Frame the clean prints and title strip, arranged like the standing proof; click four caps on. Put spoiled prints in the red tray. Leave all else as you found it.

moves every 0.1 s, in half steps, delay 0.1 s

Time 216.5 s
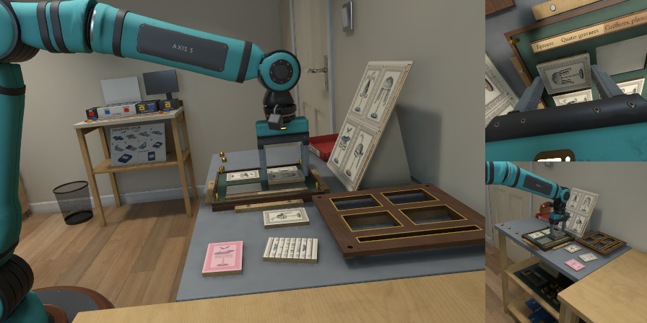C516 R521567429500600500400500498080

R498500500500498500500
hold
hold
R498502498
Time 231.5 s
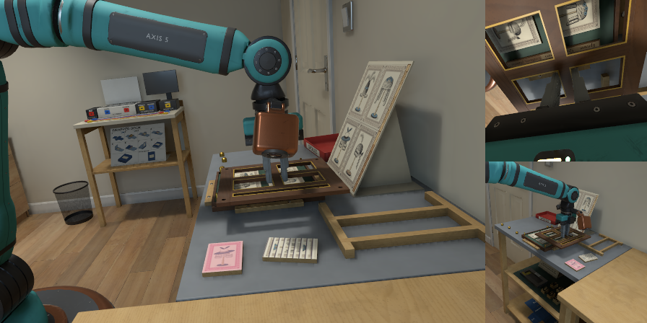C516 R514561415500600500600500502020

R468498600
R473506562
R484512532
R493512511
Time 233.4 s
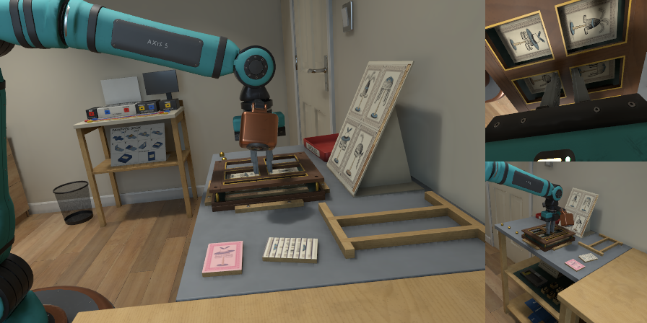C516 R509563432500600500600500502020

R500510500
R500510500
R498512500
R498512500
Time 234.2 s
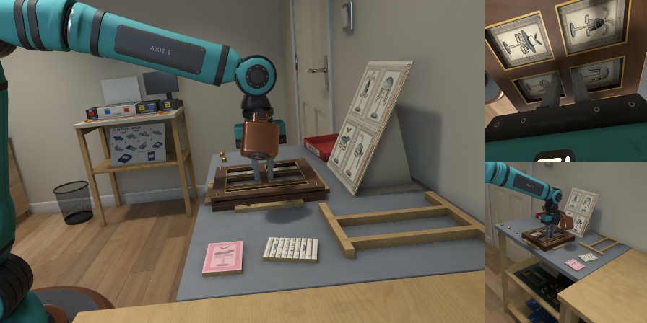C516 R509568432500600500600500502020

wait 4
R498500500
hold
hold
R498496498
hold
hold
hold
R498498500500500500510
R498498500500500500509
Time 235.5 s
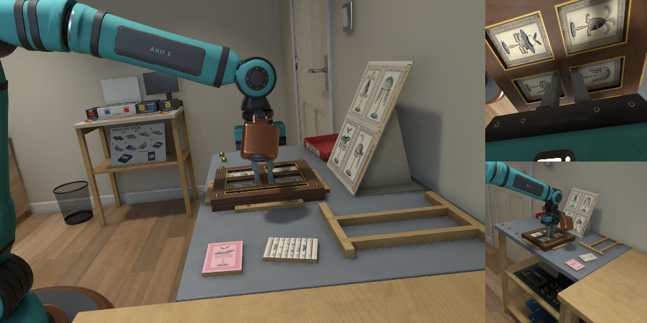C516 R509569432500600500600500502020

hold
hold
R498492500
R498482500
R496468504
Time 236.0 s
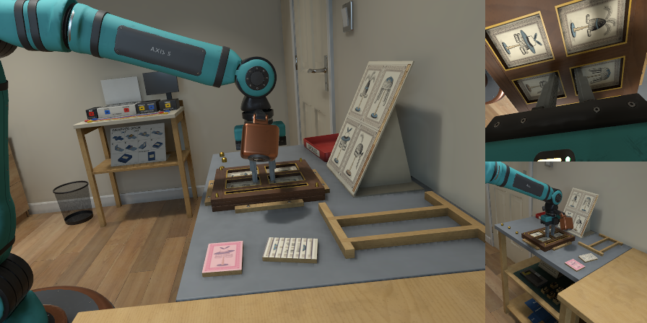C516 R509568432500600500600500502029

R492454515
R482452536
R470464568
R459482597
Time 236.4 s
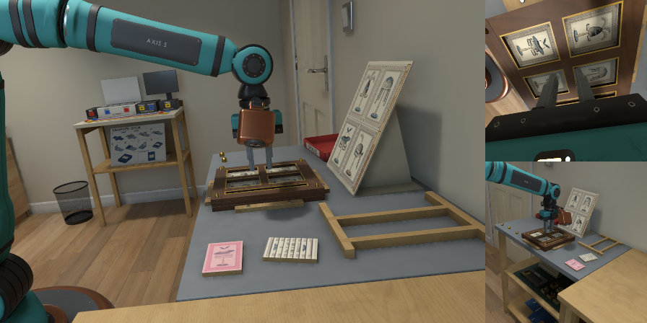C516 R506561437500600500600500502029

R450494619
R445498629
R441498632
R441498634
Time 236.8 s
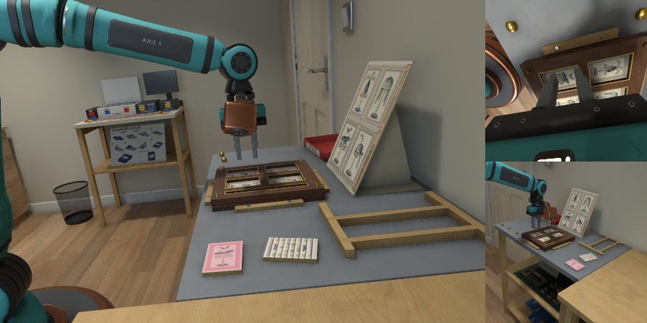C516 R498560459500600500600500502029

R441498634
R443498634
R443498632
R448502621
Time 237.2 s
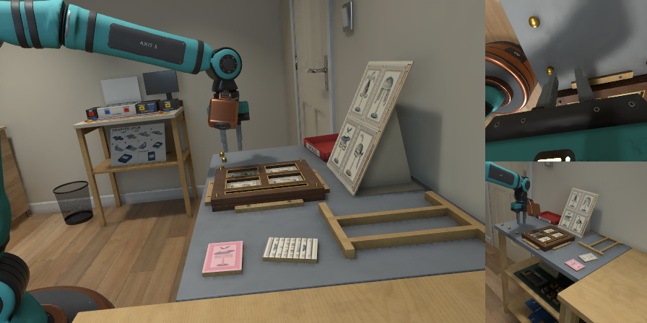C516 R488560483500600499600500502029

R455514600
R468526574
R481528543
R490524519
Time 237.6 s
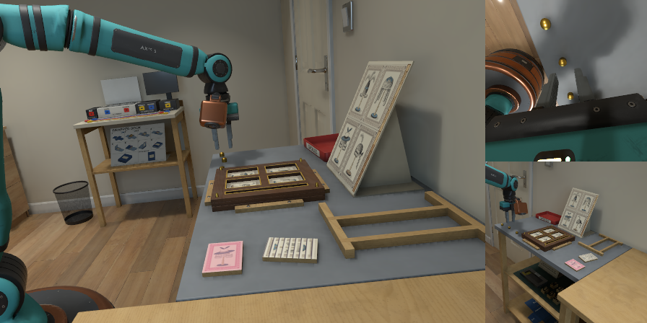C516 R482564498500600500600500502029

hold
hold
R498498500
hold
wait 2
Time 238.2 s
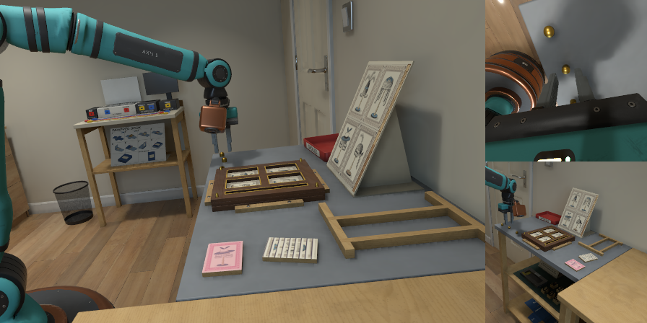C516 R481566498500600500600500502029

hold
R498496498
hold
R498494498
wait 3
R498510498
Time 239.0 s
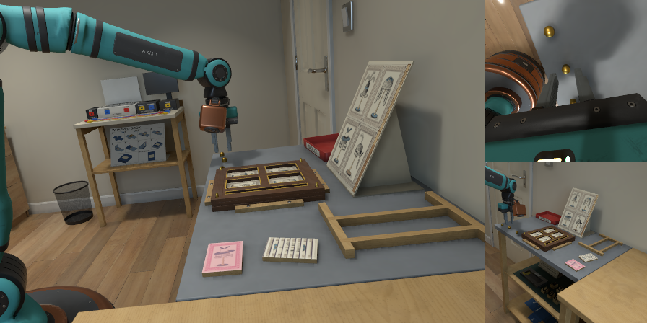C516 R481566498500600500600500502029

R498524496
R498532498
R498532498
R498526498
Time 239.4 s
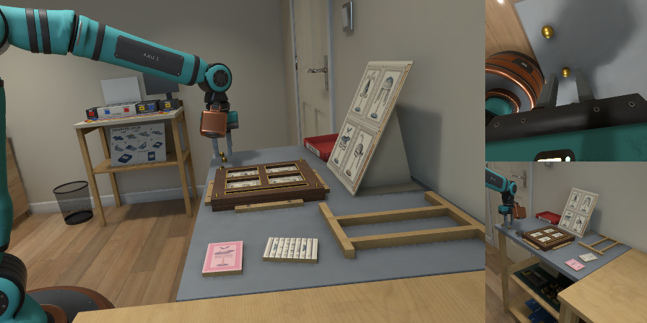C516 R481571498500600500600500502029

R498518498
R498510498
R498504498500500498478
hold
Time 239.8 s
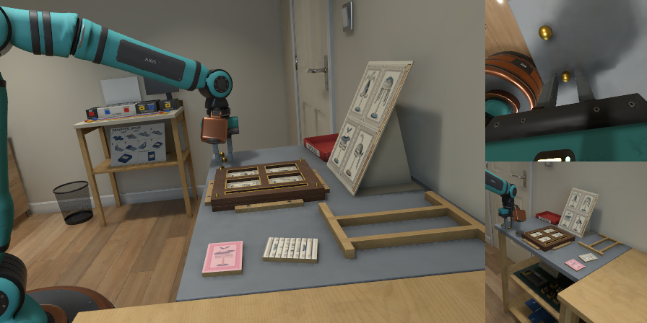C516 R481574498500600500600500502015

hold
hold
R498494498
R498482498
R499464494
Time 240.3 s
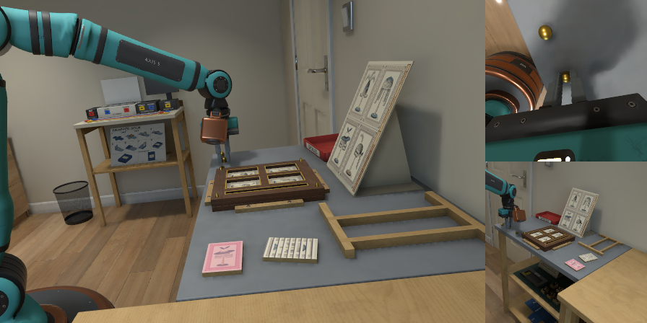C516 R481573498500600500600500502014

R499434478
R499414454
R500424413
R500448379500500500500
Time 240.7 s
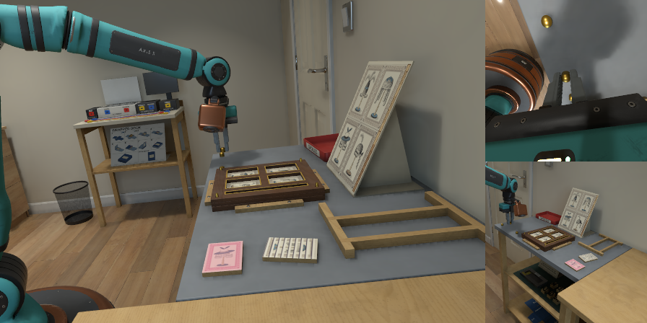C516 R481561491501600500600499502014

R501476355
R500490349
R500498361
R501498385
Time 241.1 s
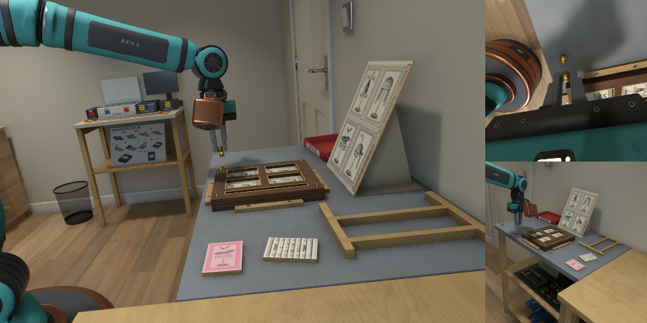C516 R482558466500600501600500502014

R499498424498500500500
R499498458
hold
hold
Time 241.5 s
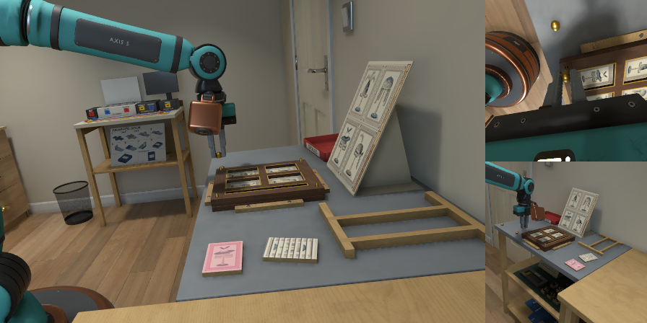C516 R482558456500600500600500502014

hold
R500508498
R500518498
R500526498
R500524498
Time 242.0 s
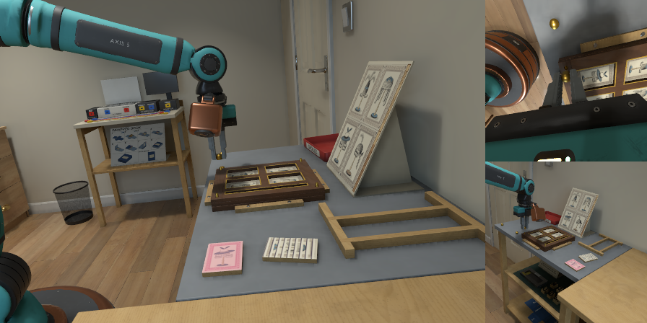C516 R482561456500600500600500502014

R498518498
R498512498
R498510500
R498510500
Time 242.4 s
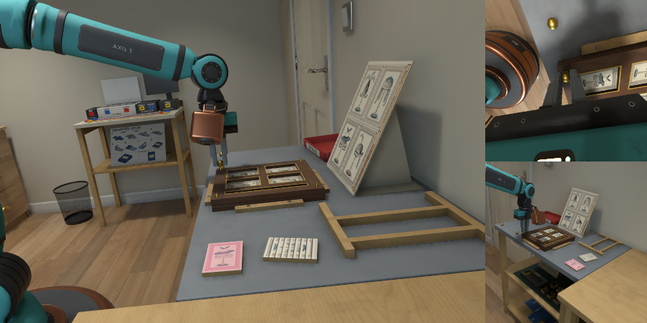C516 R482564456500600500600500502014

R498512500
R498514498
R498514498
R498514498
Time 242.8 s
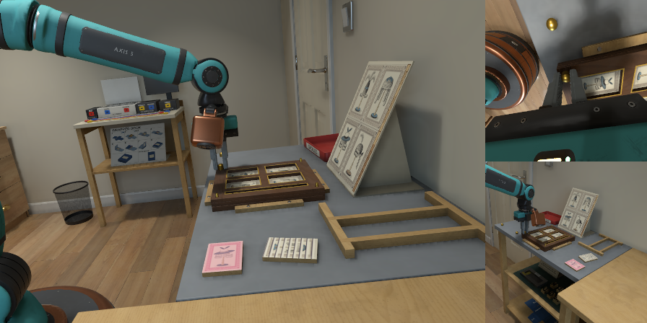C516 R482566456500600500600500502014

R500516498
hold
hold
R500506498
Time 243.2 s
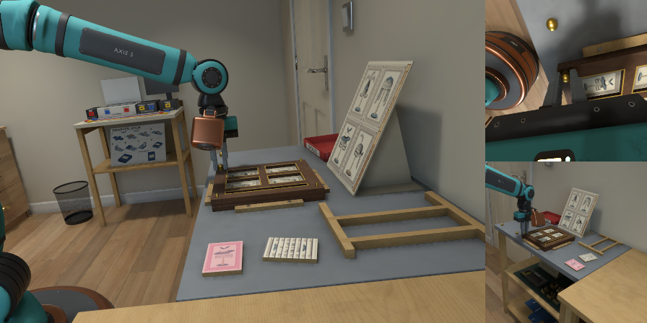C516 R482567456500600500600500502014

R500498498500500500510
R500496498
R498494498
hold
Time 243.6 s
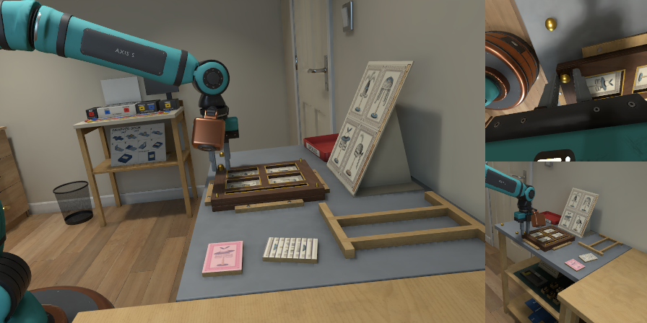C516 R482567456500600500600500502024

R496492498
R498482498
R498470500
R498462504
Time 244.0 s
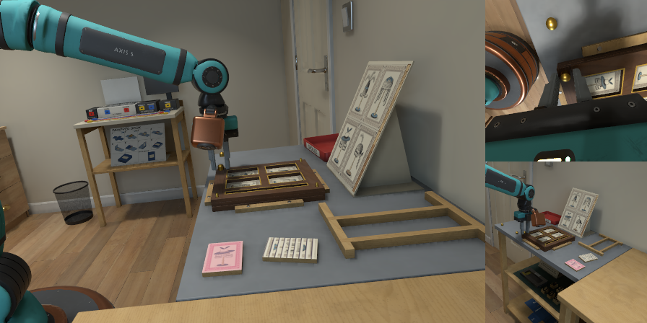C516 R482565456500600500600500502024

R498466516500500500505
R495476543
R494490571
R492508588
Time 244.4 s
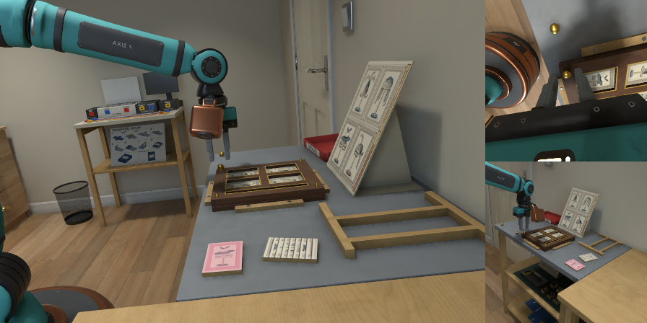C516 R482560461500600500600500502029

R492522588
R493528563
R496526535
R497516512
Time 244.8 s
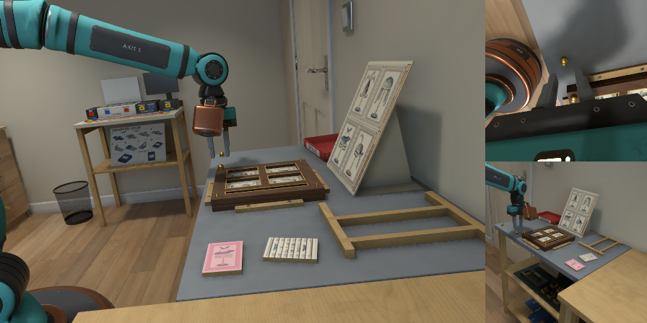C516 R481564474500600500600500502029

hold
hold
hold
R498510498
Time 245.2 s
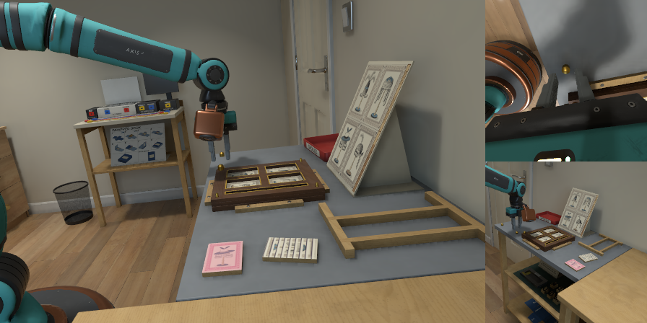C516 R481566475500600500600500502029

R496522498500500498500
R496532498
R496532498
R498524498
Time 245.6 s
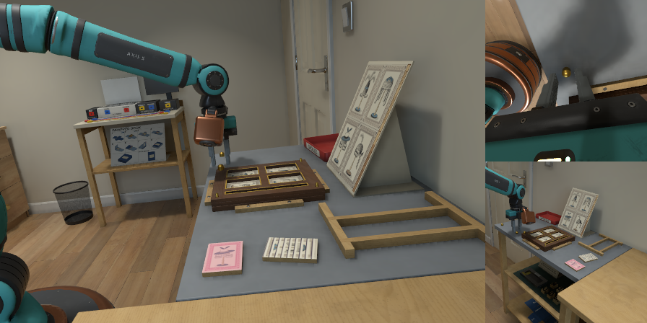C516 R481571475500600500600500502029

R498518498
R498510498
R498506498500500500477
hold
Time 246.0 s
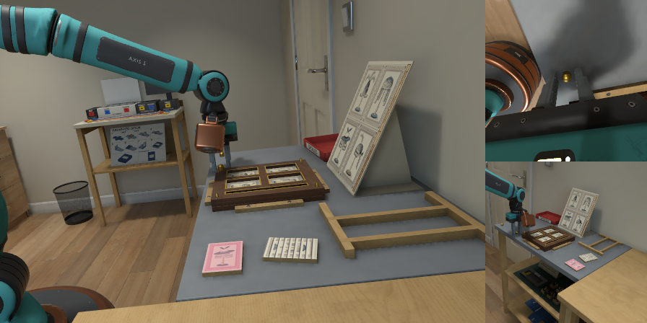C516 R481574475500600500600500502024

hold
hold
R500496500
R500484498
R500466496
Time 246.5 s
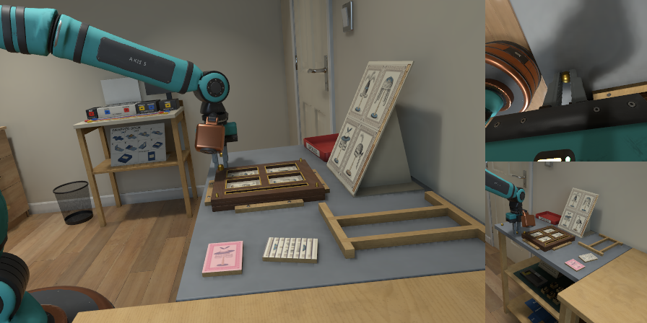C516 R481573475500600500600500502014

R498438480
R499418460
R501424423
R503446389
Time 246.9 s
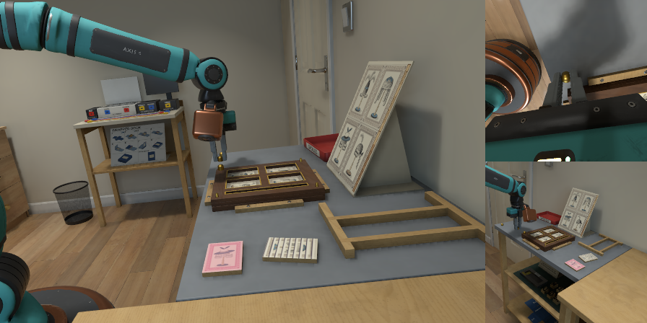C516 R481562469500600500600500502014

R502472365
R503486351
R502496347
R504498342
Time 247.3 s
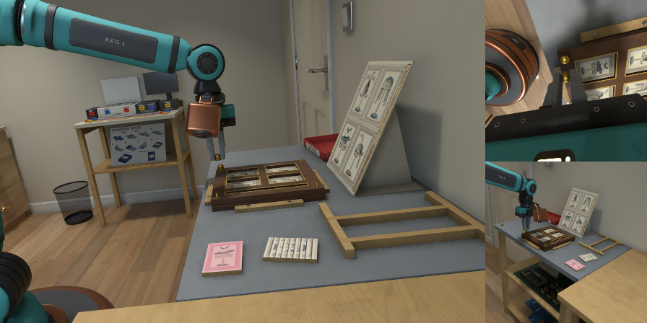C516 R482558445500600501600500502014

R504498344
R504498348498500500500
R503500371
R502500395
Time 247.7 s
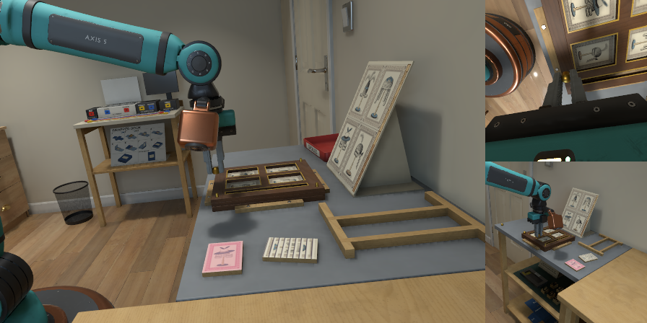C516 R483558419500600501600500502014

R500500434
R500500464
hold
R500498496
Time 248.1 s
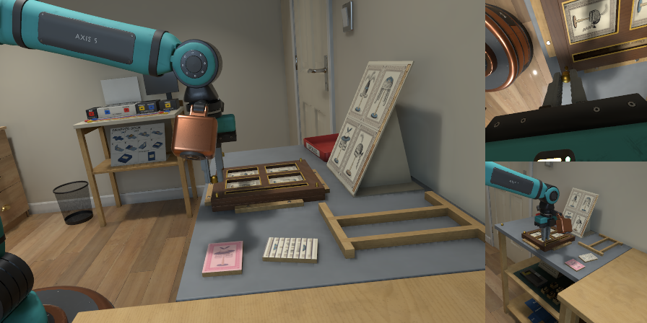C516 R483559410500600500600500502014

hold
hold
R498508502
R498518504
R500526504
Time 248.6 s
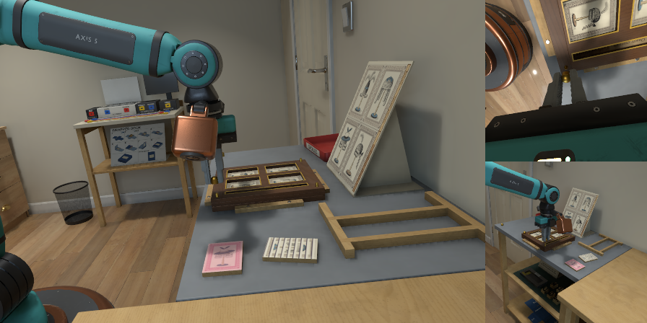C516 R483560410500600500600500502014

R500524502
R498518500
R498512500
R498510500
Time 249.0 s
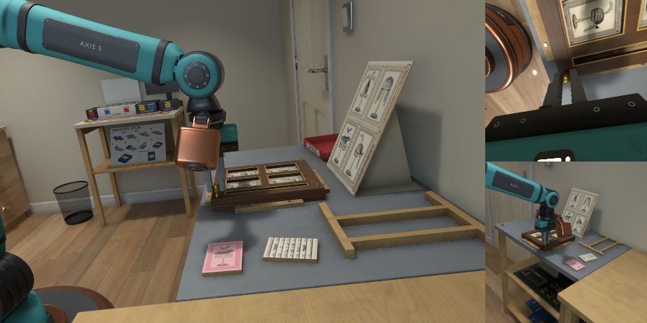C516 R483564411500600500600500502014

R498510500
R498512500
R498514500
R498516500
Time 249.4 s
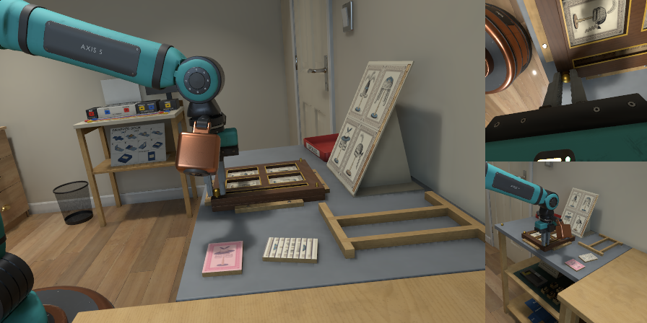C516 R483566411500600500600500502014

R498514500
R498516500
hold
hold
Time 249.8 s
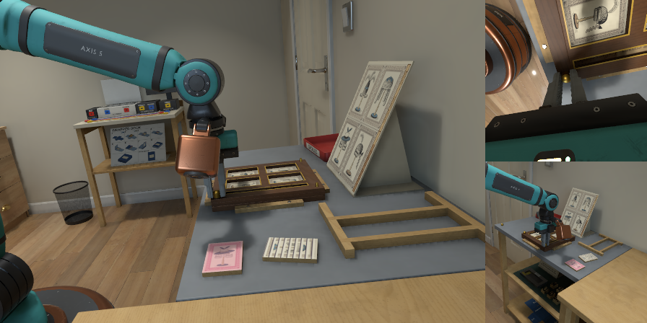C516 R483567411500600500600500502014

R500504500
R500498500500500500510
R498496500
hold
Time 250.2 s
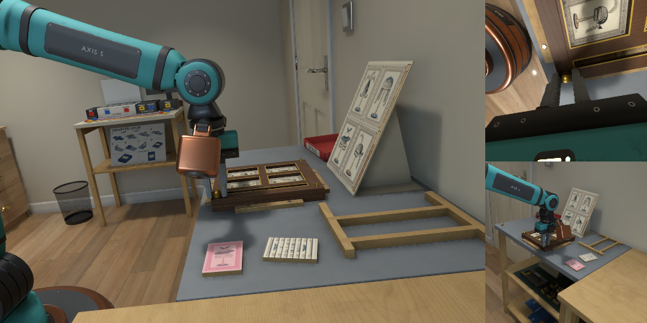C516 R483567411500600500600500502024

hold
R498492500
R500482500
R500468500
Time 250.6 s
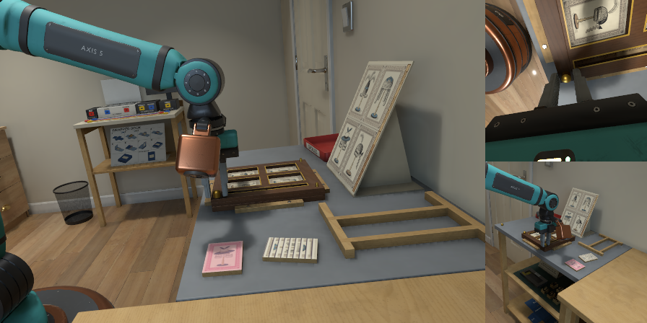C516 R483566411500600500600500502024

R497462506
R496466517500500500505
R496478549
R495490581
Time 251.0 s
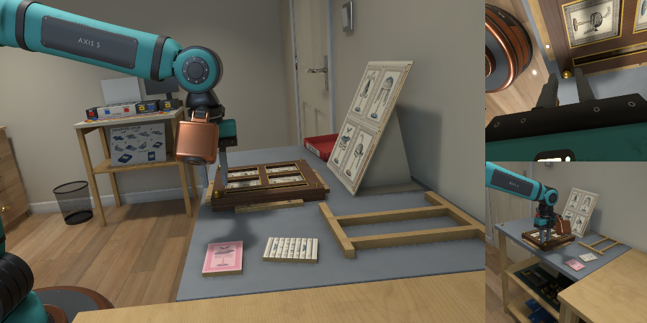C516 R483560414500600500600500502029

R494496618
R493498642
R490498656
R491498660
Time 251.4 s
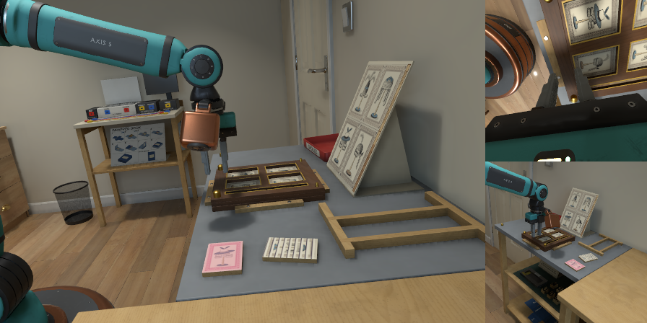C516 R482560436500600499600500502029

R491498660
R491498660
R491498660
R491498662
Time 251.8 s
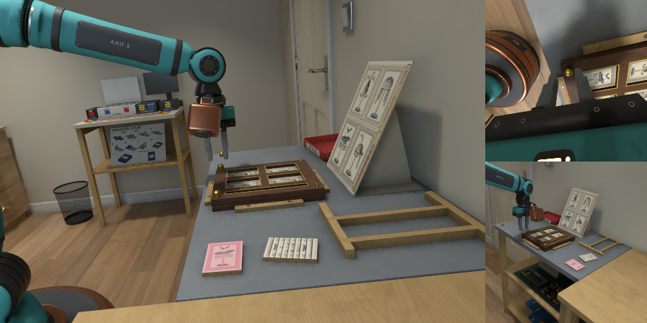C516 R481560464500600499600500502029

R491498662
R491496662
R491498660
R490500654
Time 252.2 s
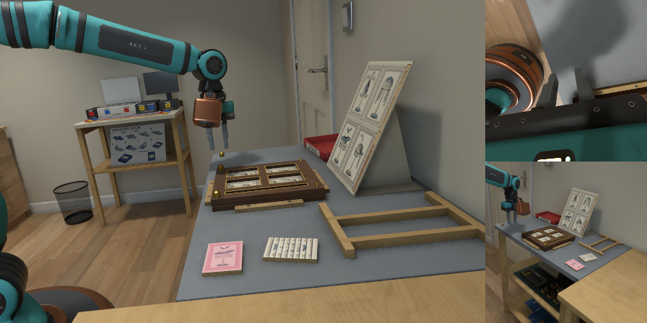C516 R479560493500600499600500502029

R492510636
R493520610
R494526571
R497526539
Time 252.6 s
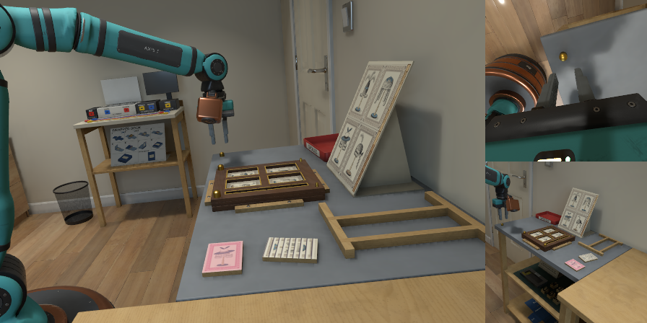C516 R478563514500600499600500502029

R498516514
R498508502
hold
hold
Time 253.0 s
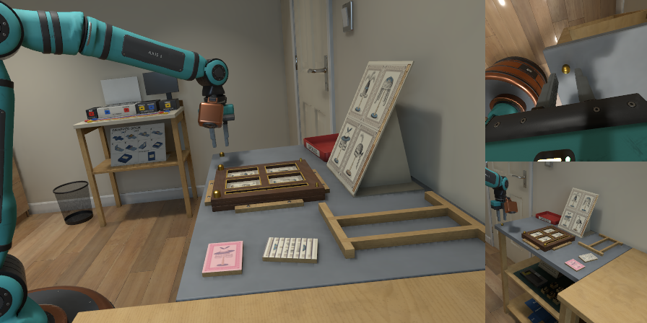C516 R478566515500600500600500502029

hold
R498510500
R498522500
R498532498
R498530498
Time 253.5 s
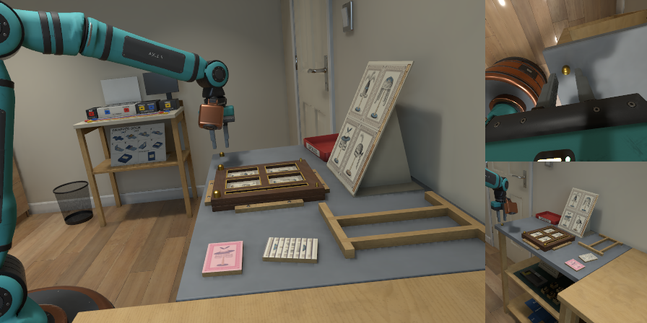C516 R478568516500600500600500502029

R498524498
R498516498
R498508498
R498504498500500500477
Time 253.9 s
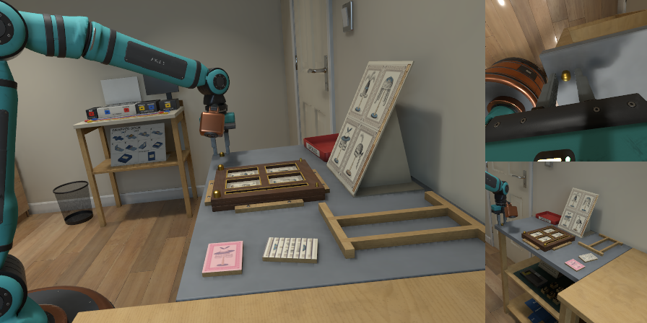C516 R478573515500600500600500502029

hold
hold
hold
R498496498
R498484498
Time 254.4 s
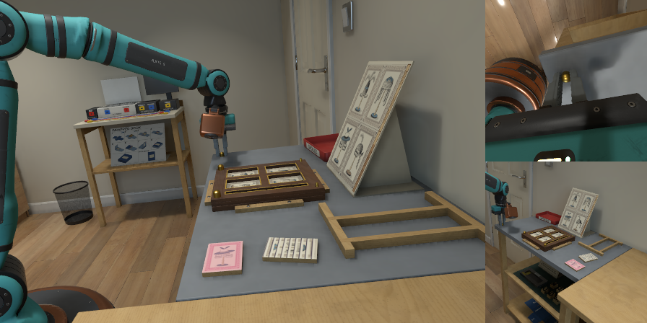C516 R478574515500600500600500502015

R502466496
R512436484
R529416468
R553424441
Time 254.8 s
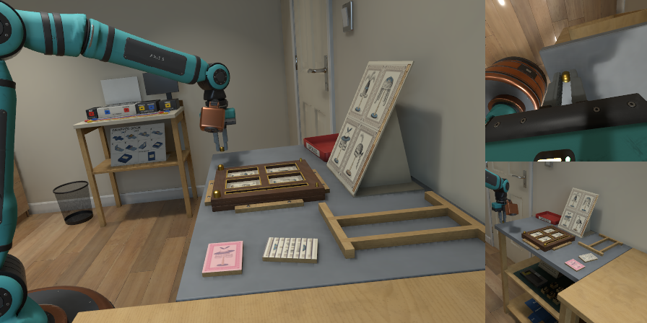C516 R480565513500600500600500502015

R577448418
R595476400
R604490391
R605494387
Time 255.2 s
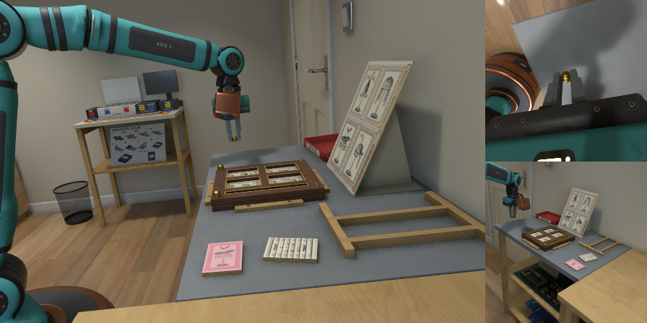C516 R496559498499600500600501502015

R607496385
R607498385
R607498385
R607498387
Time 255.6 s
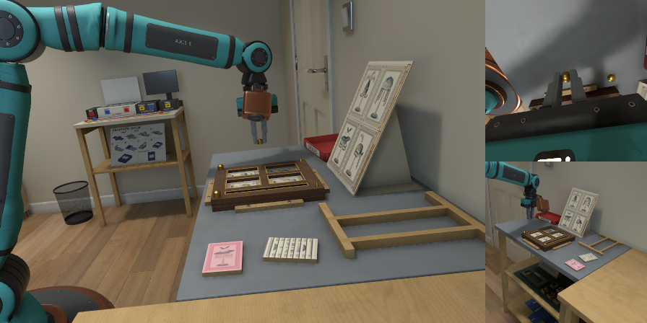C516 R515558478499600500600501502015

R604498389
R591498405
R571498423
R545496450
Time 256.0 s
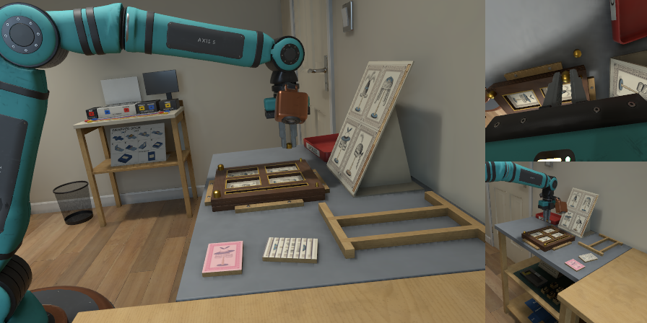C516 R531558461499600500600501502015

R523498473
hold
hold
hold
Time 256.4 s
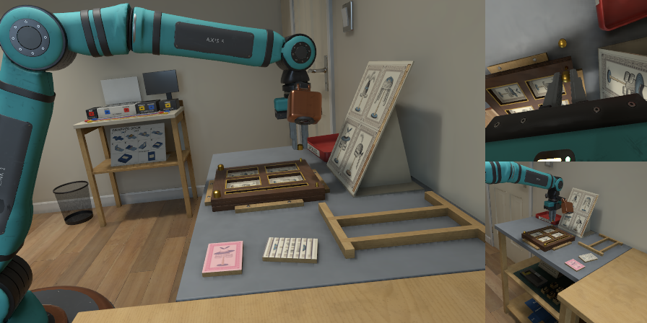C516 R534559458500600500600500502015

R498508498
R500518498
R500524498
R500524498
R498518498
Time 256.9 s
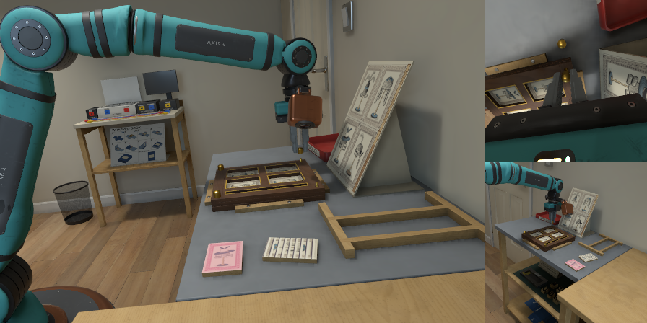C516 R535562458500600500600500502015

R498512498
R498510498
R498510498
R498512498
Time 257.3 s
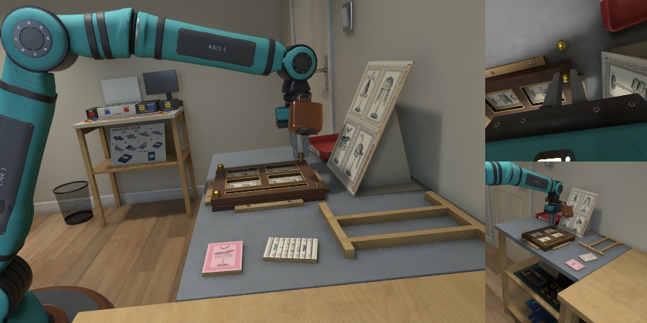C516 R535565458500600500600500502015

R498514498
R498514498
R498516498
R498518498
